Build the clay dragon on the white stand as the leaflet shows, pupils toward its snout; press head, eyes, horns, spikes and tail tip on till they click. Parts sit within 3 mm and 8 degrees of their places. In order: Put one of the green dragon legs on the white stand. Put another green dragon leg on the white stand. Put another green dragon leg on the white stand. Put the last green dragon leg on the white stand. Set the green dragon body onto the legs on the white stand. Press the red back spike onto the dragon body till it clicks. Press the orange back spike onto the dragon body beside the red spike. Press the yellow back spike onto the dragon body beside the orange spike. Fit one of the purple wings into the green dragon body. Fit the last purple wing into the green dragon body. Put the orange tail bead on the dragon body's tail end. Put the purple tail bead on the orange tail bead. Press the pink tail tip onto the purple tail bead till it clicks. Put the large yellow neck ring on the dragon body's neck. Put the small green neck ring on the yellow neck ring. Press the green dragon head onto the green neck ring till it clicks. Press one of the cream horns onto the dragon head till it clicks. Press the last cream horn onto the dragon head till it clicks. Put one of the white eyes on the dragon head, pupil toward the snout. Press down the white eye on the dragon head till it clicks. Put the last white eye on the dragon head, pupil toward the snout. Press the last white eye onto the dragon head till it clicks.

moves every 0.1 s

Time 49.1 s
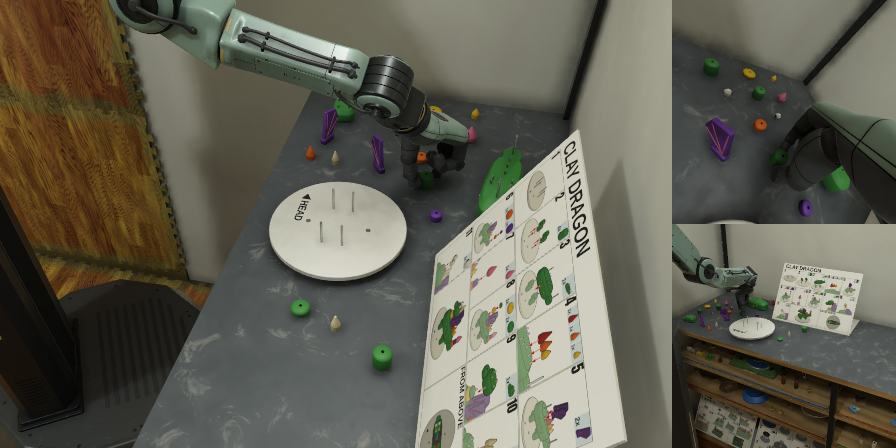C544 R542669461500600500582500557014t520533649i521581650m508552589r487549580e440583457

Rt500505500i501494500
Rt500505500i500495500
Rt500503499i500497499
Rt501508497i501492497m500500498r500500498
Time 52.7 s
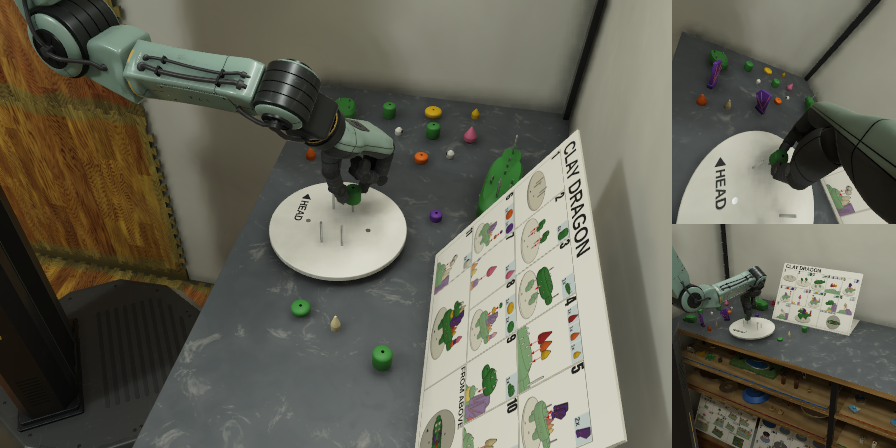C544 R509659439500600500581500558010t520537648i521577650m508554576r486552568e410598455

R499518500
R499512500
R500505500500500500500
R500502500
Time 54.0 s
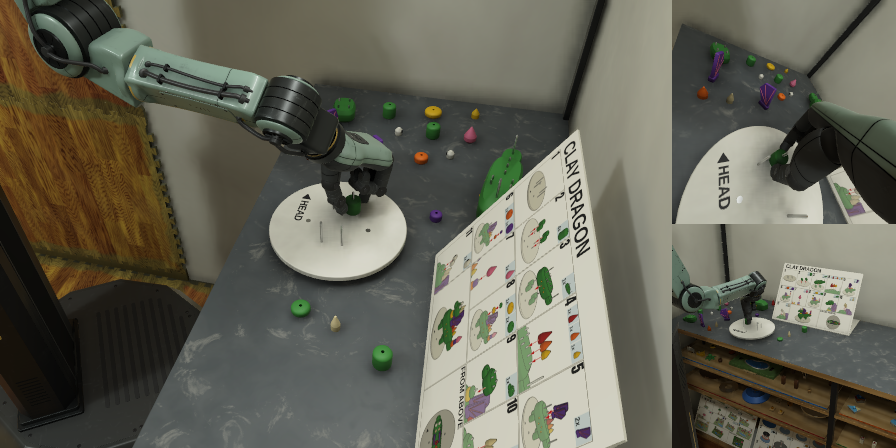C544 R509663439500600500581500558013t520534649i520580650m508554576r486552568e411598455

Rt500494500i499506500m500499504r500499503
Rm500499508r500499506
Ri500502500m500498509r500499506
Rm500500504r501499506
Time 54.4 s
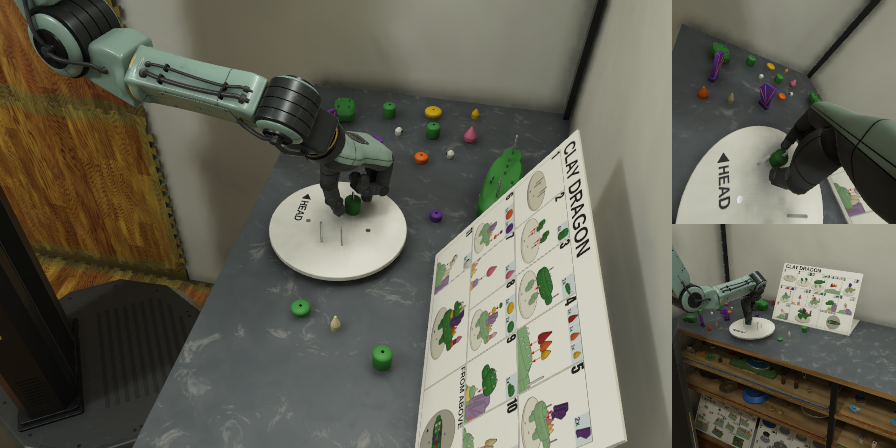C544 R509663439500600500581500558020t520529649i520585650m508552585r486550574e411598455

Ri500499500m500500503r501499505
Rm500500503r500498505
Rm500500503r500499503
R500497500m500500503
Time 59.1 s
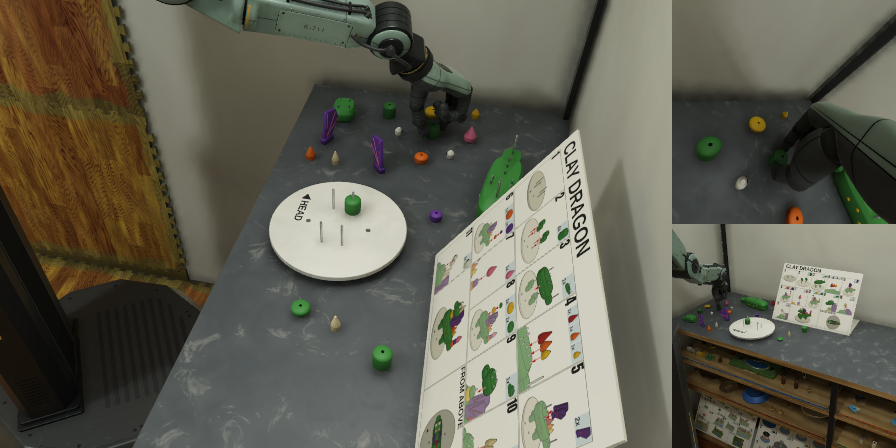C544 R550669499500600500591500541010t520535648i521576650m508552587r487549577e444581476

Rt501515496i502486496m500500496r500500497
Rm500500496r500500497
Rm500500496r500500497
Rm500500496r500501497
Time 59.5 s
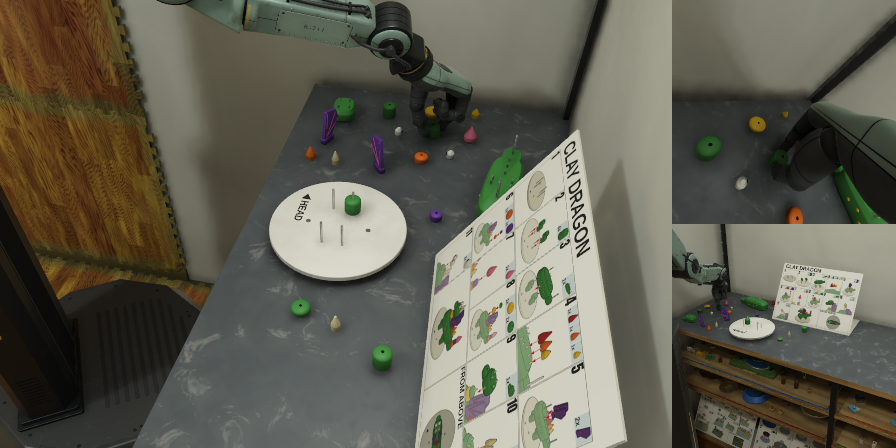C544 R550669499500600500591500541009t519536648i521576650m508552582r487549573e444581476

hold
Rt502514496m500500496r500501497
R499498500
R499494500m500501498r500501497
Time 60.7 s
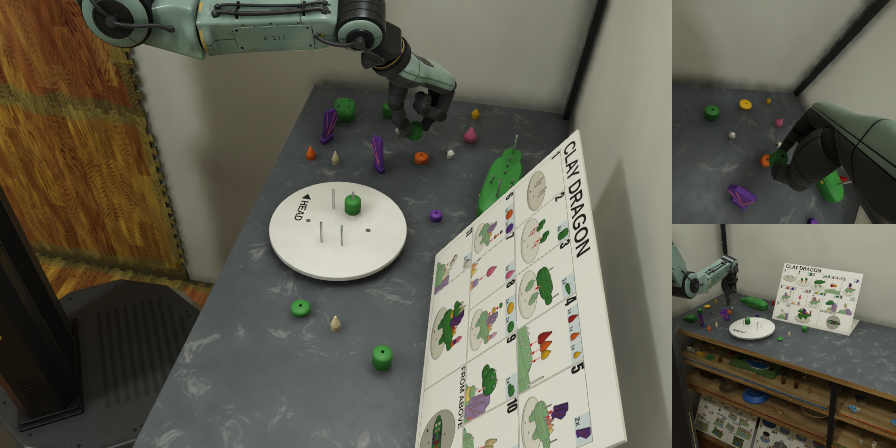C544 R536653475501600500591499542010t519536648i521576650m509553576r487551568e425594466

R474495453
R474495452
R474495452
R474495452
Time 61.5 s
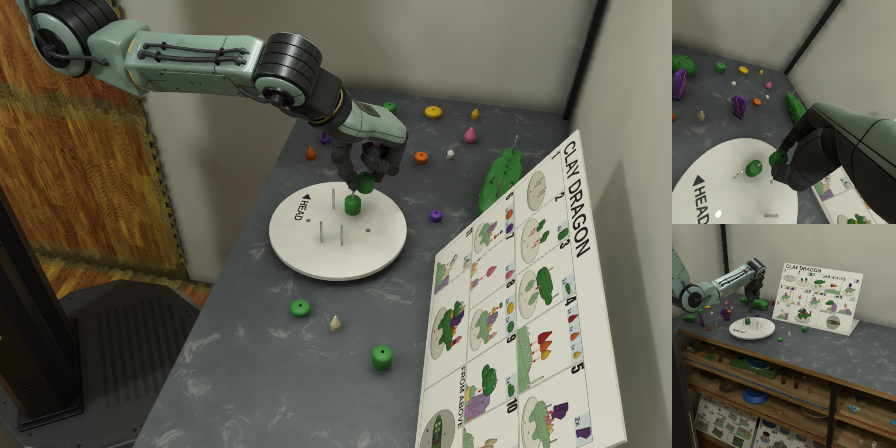C544 R512649434501600501590499544010t519536648i521576650m509553576r487551568e410598455

R478502459
R484506470
R490506482
R496503493
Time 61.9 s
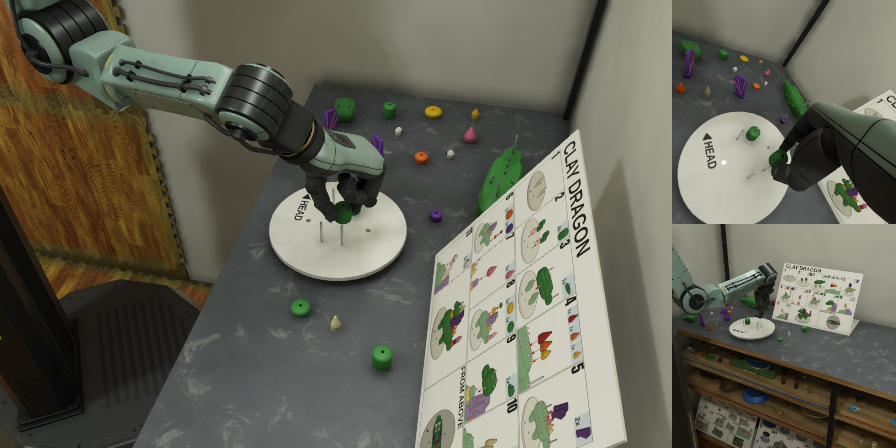C544 R504651420501600501590499544010t519536648i521576650m509553576r487551568e408598451

hold
hold
hold
R500500499
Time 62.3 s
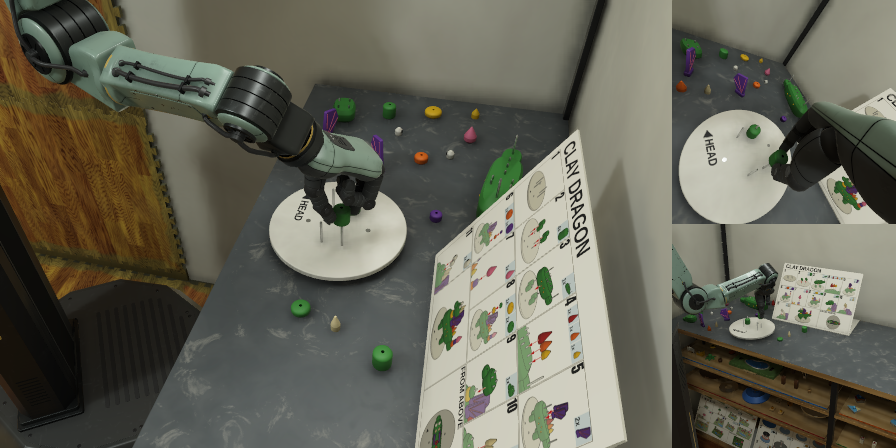C544 R504651420500600500590500544010t519536648i521576650m509553576r487551568e408598451

R501501499
R501503500
R500505500
R499506500
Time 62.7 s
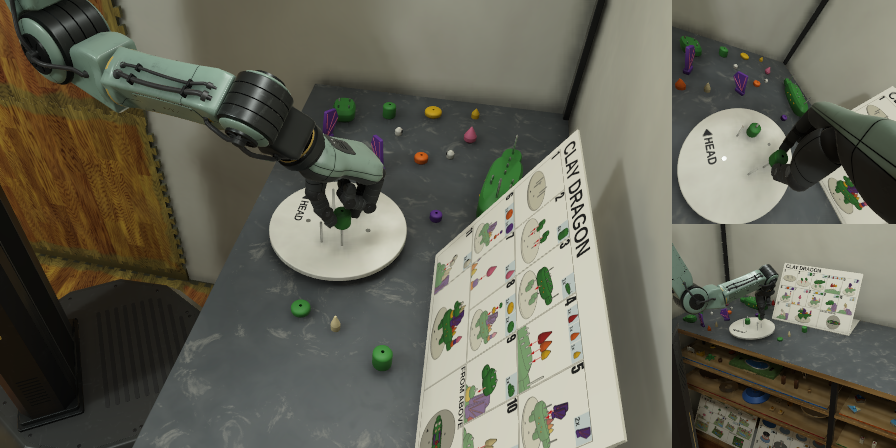C544 R504653419500600500590500544010t519536648i521576650m509553576r487551568e409598450

R499507500
R500512500
R500517500
R500519500
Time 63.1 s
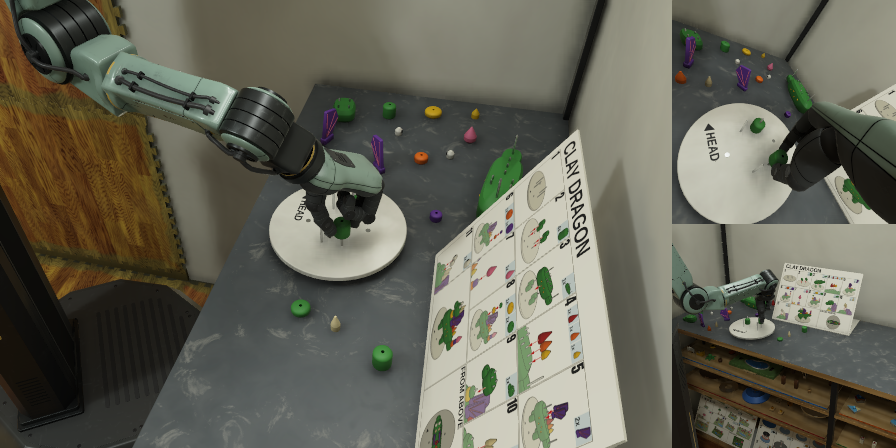C544 R504659419500600501590500544010t520536648i521576650m509553576r487551568e409598450

R500518500
R500512500499500500500
R500505500
hold
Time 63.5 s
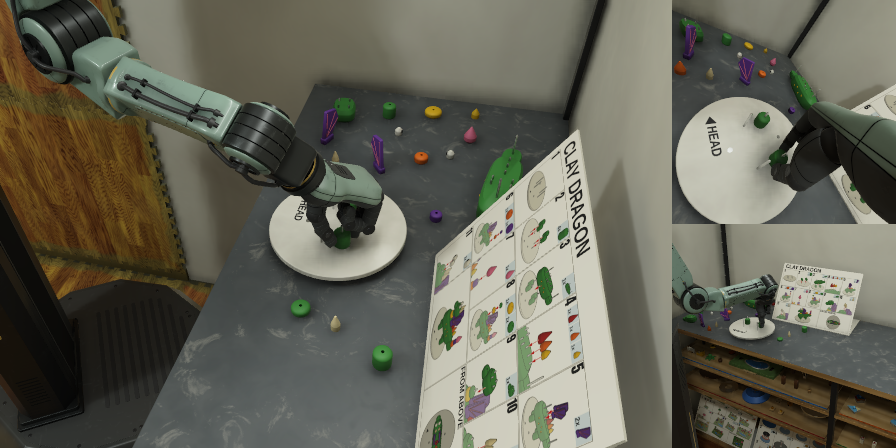C544 R504663420500600500590500544010t520536648i521576650m509553576r487551568e409598450

hold
Rt501510498i501489497m500501499r500501500
Rt500503499i500496499m500500499
Rt500499500i500501500m500499500r500499500
Rm500499501r500499500
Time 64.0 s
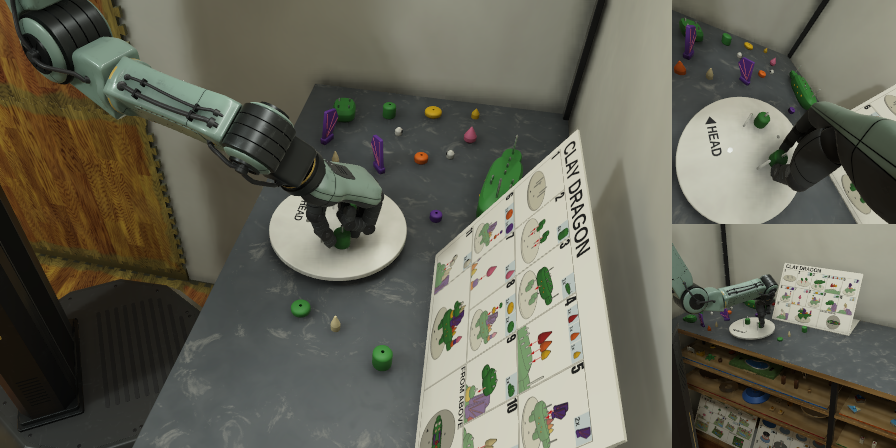C544 R504663420500600500590500544012t520534648i521577650m509553576r487551568e409598450

Ri500501500
Rt500499500
Rt500497500i500502500
Rt500494500i499506500m500500504r500499503
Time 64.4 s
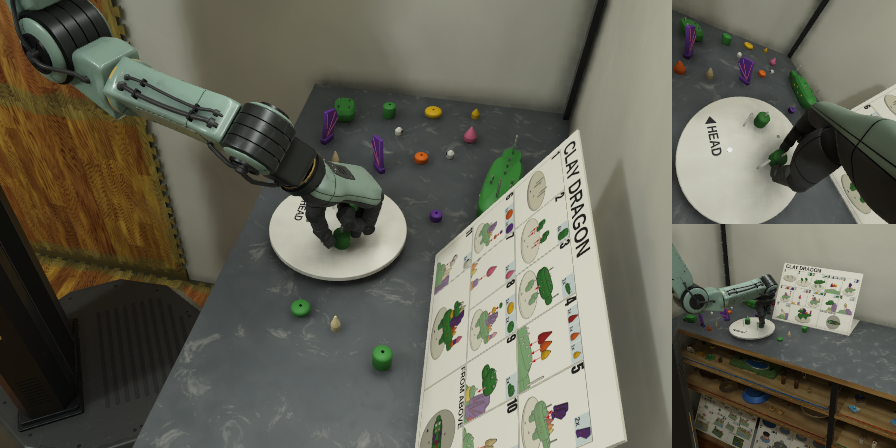C544 R504663419500600500590500544014t520533648i521579650m509553576r487550568e409598450

Rm500500507r500499506
Rm499499508r500498509
Rm499500507r500499507
Rm500500506r500500505
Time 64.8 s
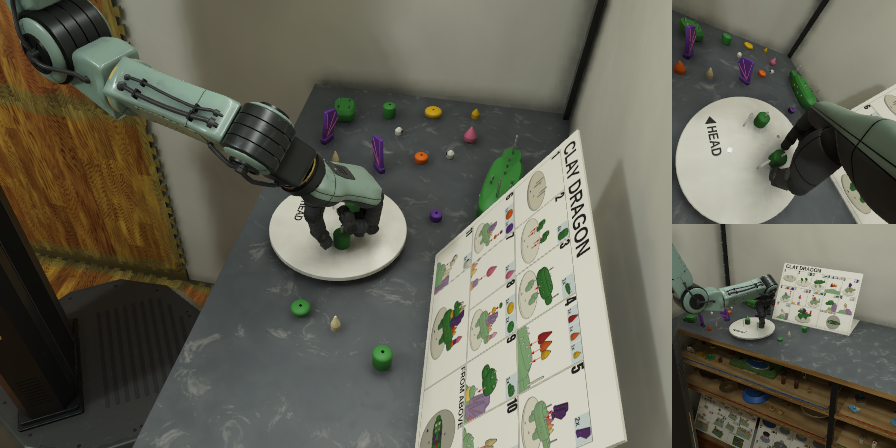C544 R504663419500600500590500544021t520528648i520585650m508552585r487548577e409598450

Rm500500503r500500503
Rm500500502
R500499499
R501493494499500499500
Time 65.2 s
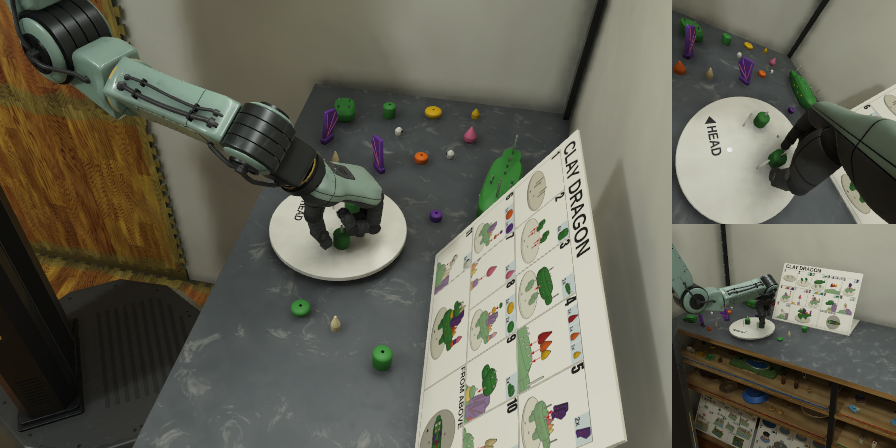C544 R504663419500600500590500544021t520528648i520585650m508552589r487548579e409598450

R503487486498500499500
R507489472495502498500
R511494460492503496500
R512497455491503495500
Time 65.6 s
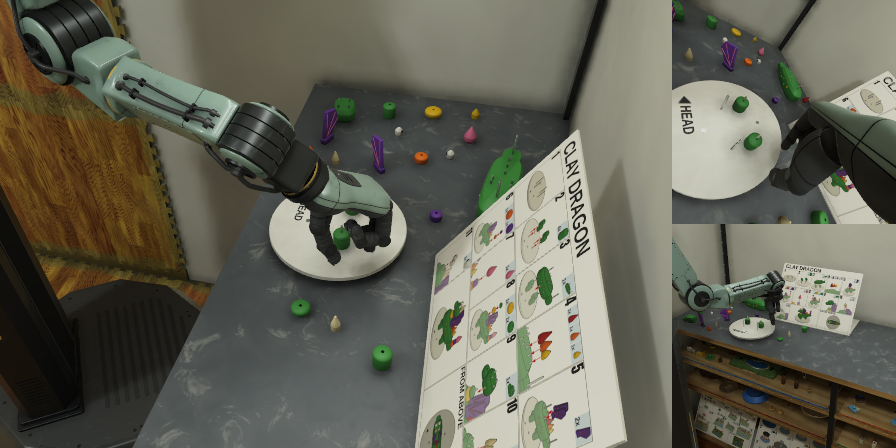C544 R508659405504599491591500541021t520528648i520585650m508552589r487548579e411596446

R512499454490503496500
R512500453490503496500
R512500454491503496500
R512500455491503496500
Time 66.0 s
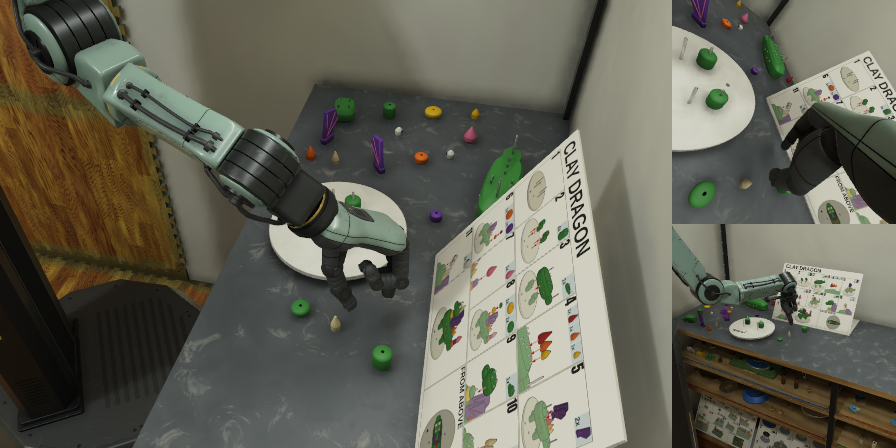C544 R513659383509597477593500537021t520528648i520585650m508552589r487548579e417591438

R511500457492503496500
R509500465493503497500
R506500476495502498500
R503500489497501499500
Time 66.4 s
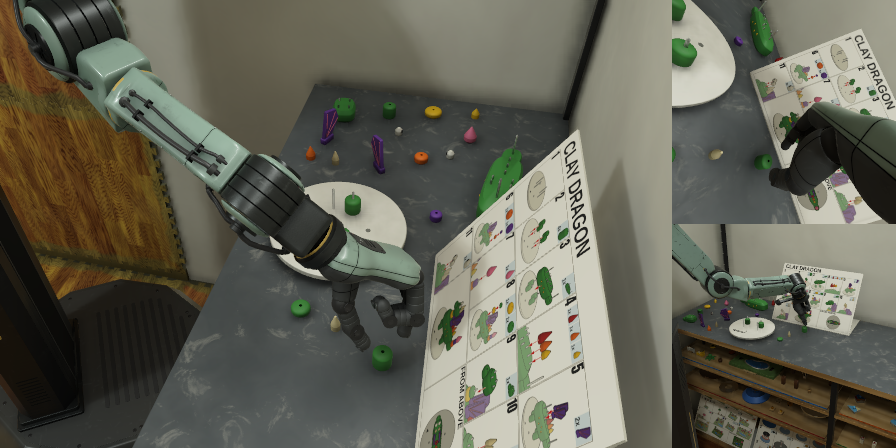C544 R516659369511594469594500534021t520528648i520585650m508552589r487548579e422586430

hold
R500500501
hold
R500501500
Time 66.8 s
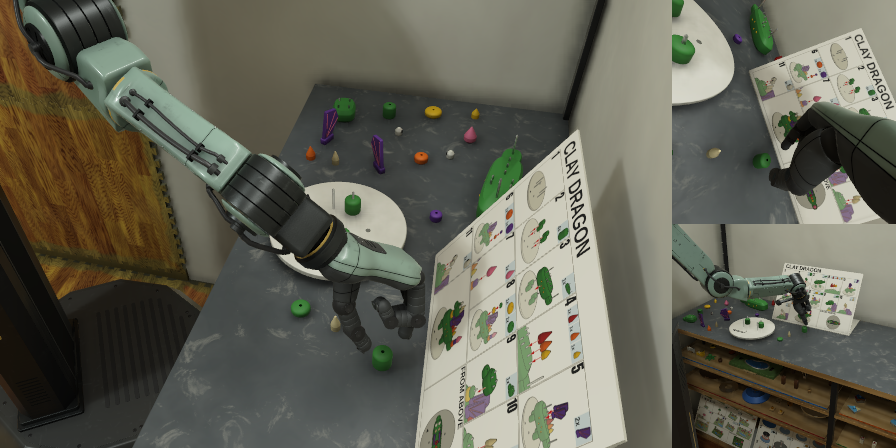C544 R517659369511594468594500533021t520528648i520585650m508552589r487548579e422586430

R500507500
R500513500
R500516501
R499516500
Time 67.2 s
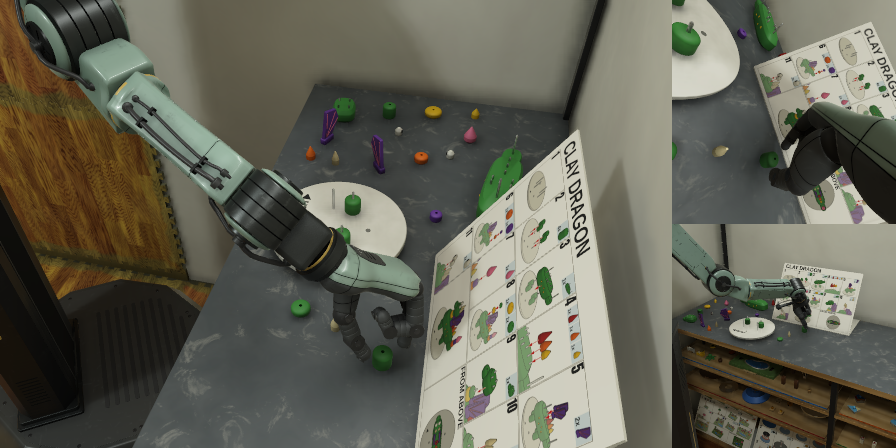C544 R517665369511594468594500533021t520528648i520585650m508552589r487548579e423584429

R499513500
R500509500
R500506500
R500505501
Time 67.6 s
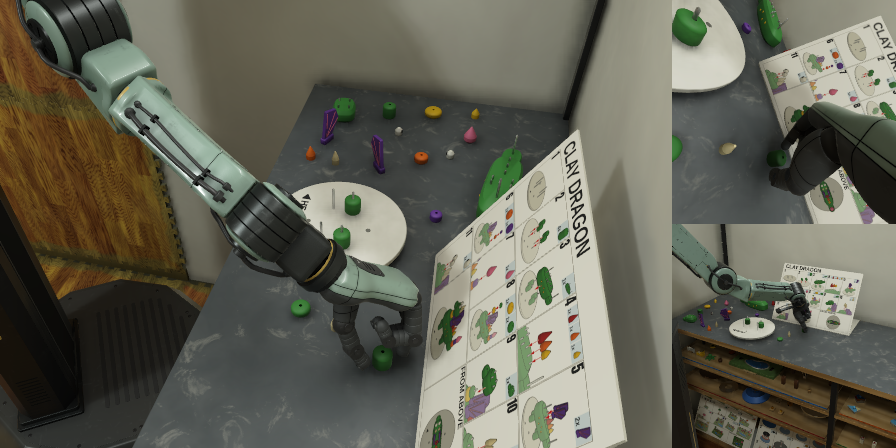C544 R516668369511594468594500533021t520528648i520585650m508552589r487548579e424583428

hold
hold
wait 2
R499499500t500502501i501496500
Rt500504501i501494500
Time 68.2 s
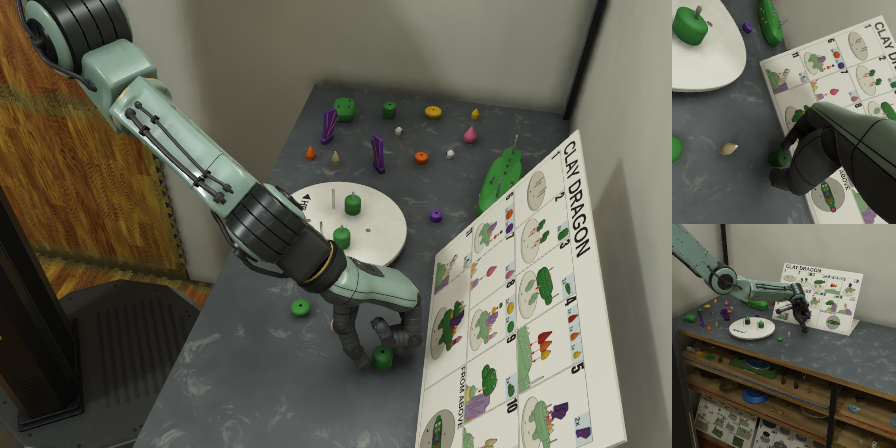C544 R516669369511594468594500533021t520528648i520584650m508552589r487548579e424583428

Rt500504500
Rt499506500i500494500
Rt499505500i500495500
Rt500505500i500494500
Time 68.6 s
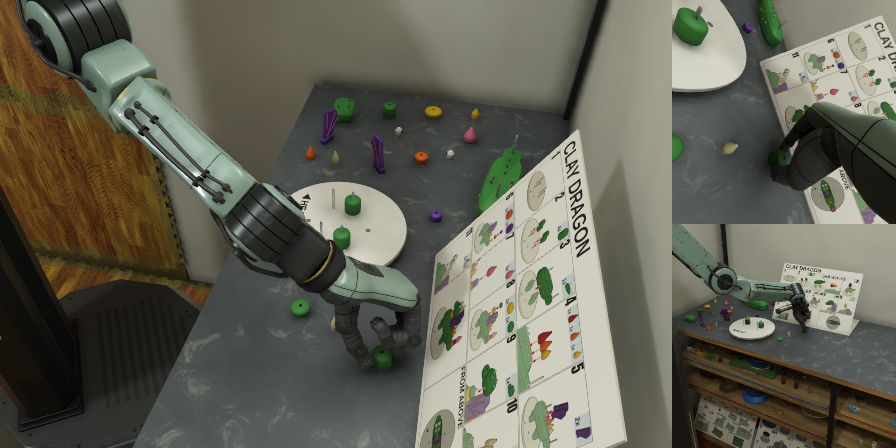C544 R516669369511594468594500533012t519534649i521577651m508552589r487548579e424583428

Rt501503499i501496499
Rt501508497i501491497m500500498r500500498
R500497500t501514495i502486495m500500496r500500496
R499491501t501516496i502486496
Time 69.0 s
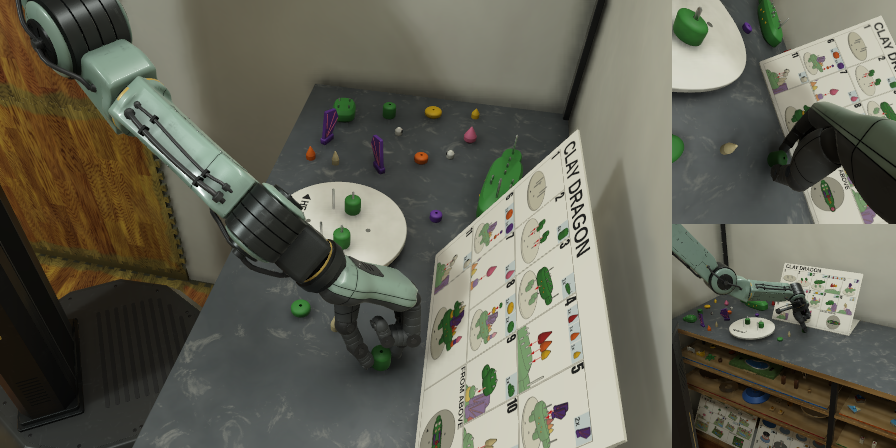C544 R516668369512594468594500533010t519534648i521575650m508552587r487548577e424583428

R498482506500499500500t502516496i502486496m500500496r500500496
R497476512499498500500m500500496r500500497
R495476522499497500500t502515496m500500496r500500497
R492479532500497500500m500500496r500501497
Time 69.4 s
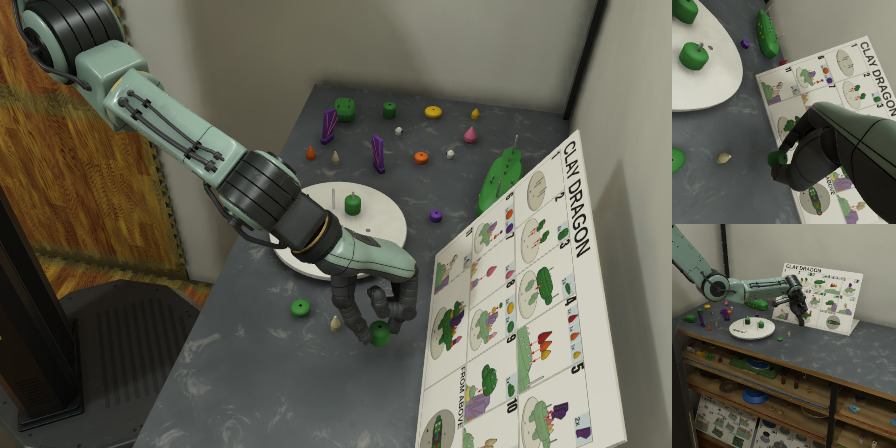C544 R515659375513594467593500536010t519535648i521575650m508552582r487548573e418589435

R491483539501495500500
R489486545500492501500m500500496r500501497
R488488549500491501500
R488489551501492500500m500501497r500501498
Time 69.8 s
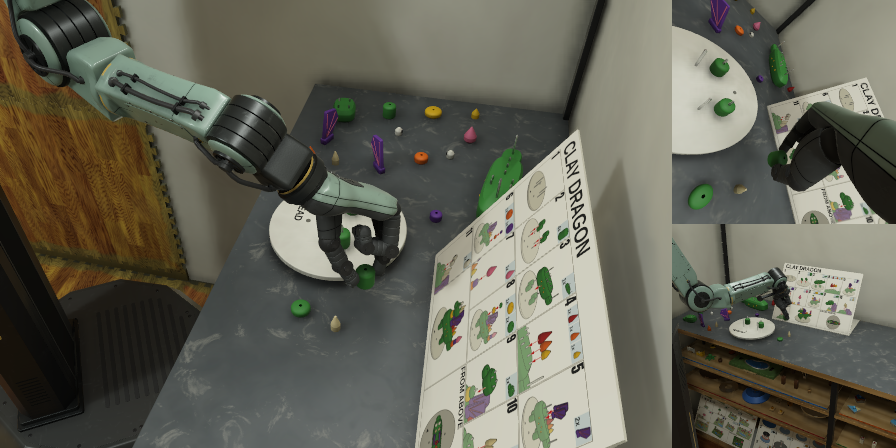C544 R511652394516594468589500545010t519535648i521575650m508552577r487550569e409597447

R488491551501493500500
R488492550501493501500m500501499r500502499
R488493550500492501500
R488494551501491500500
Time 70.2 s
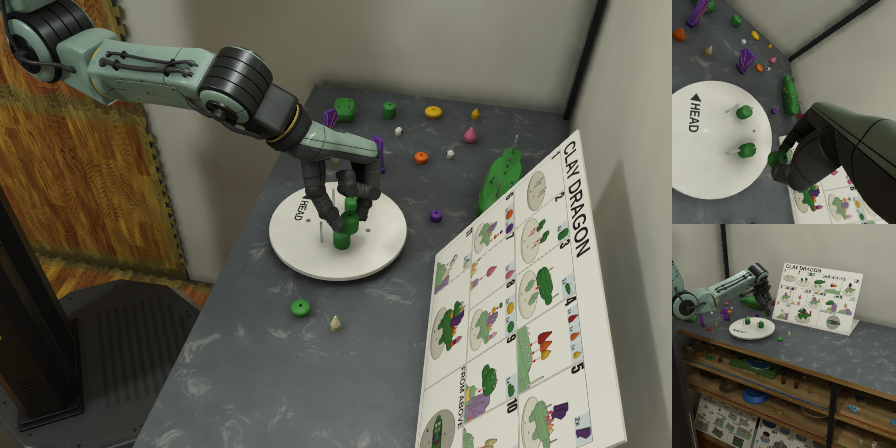C544 R506648416519594470584501555010t519535648i521575650m508554576r487552568e400602458

R487497551501491500500
R488500550501492500500
R490506543501494500500
R493512529501496500500
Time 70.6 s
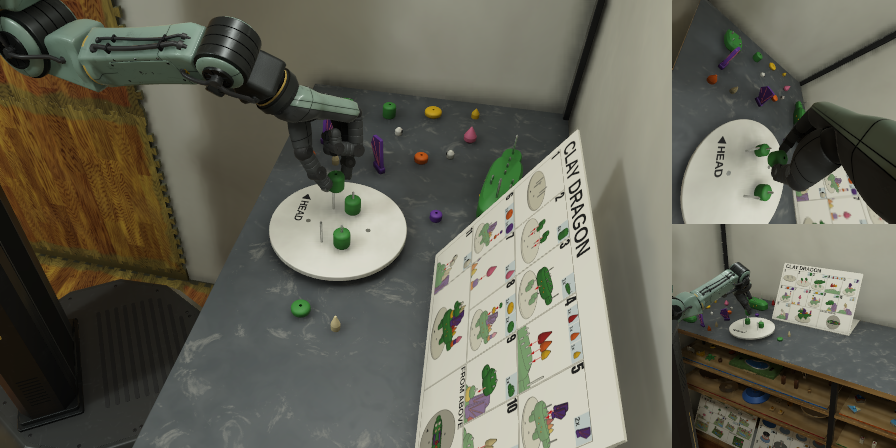C544 R501648438522594473577500564010t519535648i521575650m508554576r487552568e391604466

R497512515
hold
R500501500500499500500
hold
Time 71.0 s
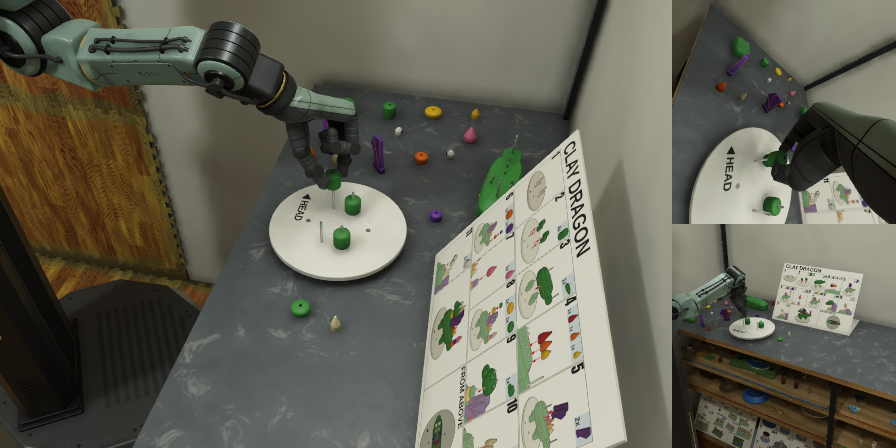C544 R500651441523594474576500566010t519535648i521575650m508554576r487552568e389604467

hold
R500500501501500500500
R501501501
R501503500
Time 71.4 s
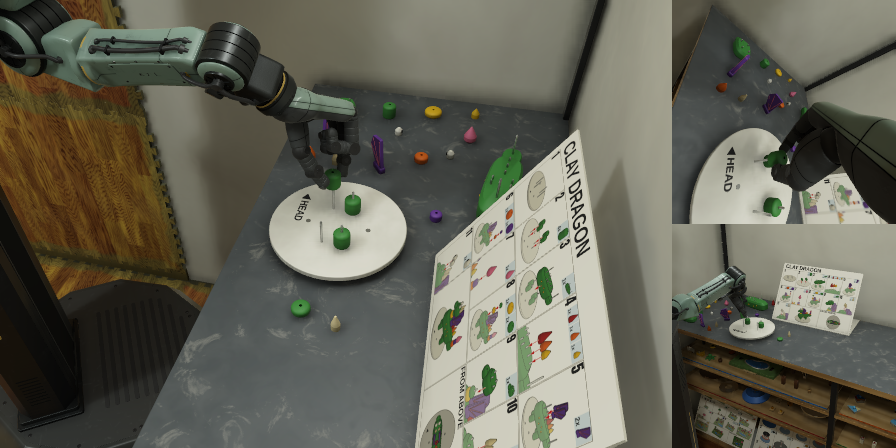C544 R500651442523594474575500566010t519535648i521575650m508554576r487552568e389604467

R500505500
R499506501
R499508501
R500512500
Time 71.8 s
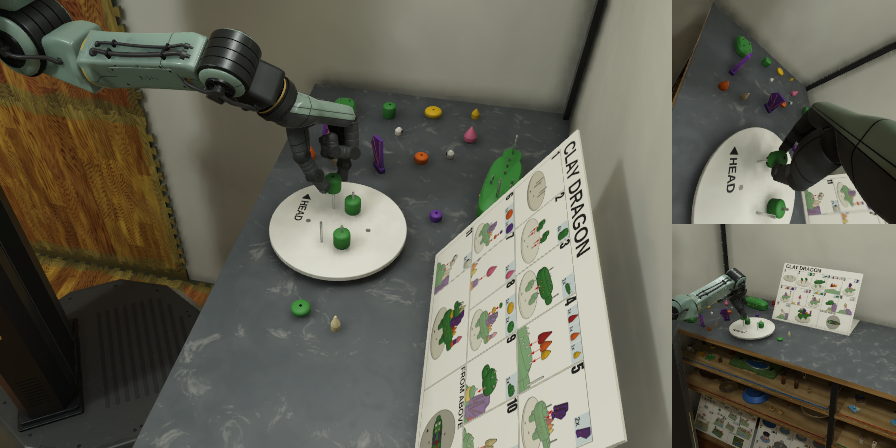C544 R500654442523594475575500566010t519535648i521576650m508554576r487552568e389604467

R500516500t503515496r500500499
R500519500
R500518500
R500512500
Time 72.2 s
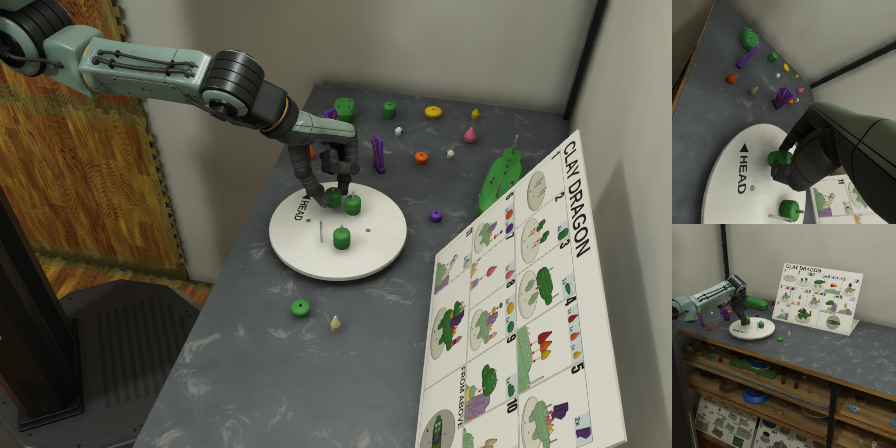C544 R500662442523594475575500566010t520535648i521575650m508554576r487552567e389604467

R499505500
hold
R500500500
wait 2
Rt502511497i502489497
Rt501504499i501496499
